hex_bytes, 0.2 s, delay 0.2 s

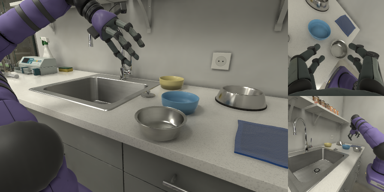R -31 30 486, 71 68 -20, 18 -45 -87, 74, tips 18 -49 147, 18 41 147, -18 41 147, -18 -41 147. Camera 1145, 0 32 95, 100 -1 0

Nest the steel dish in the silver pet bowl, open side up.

6F97FF8828827F4530A6A80084B8008007C48018007C480180083C801
